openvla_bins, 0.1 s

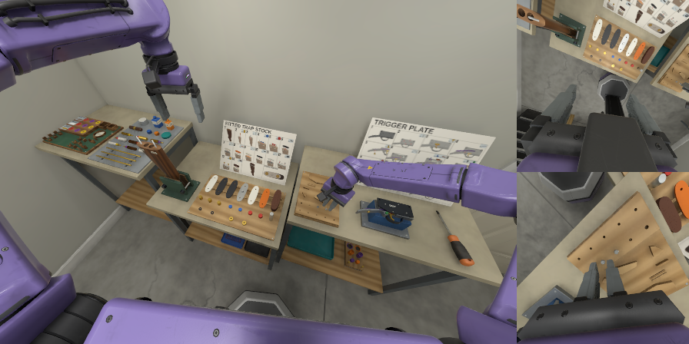R 280 131 687, 0 65 76, -67 -57 48, 17. L -215 -161 493, 0 64 77, 100 7 -6, 94. Base. Camera 1530, 0 -64 -77

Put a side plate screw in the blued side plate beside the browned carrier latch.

128 128 128 128 128 128 46 128 128 128 128 128 128 255 128 128 128
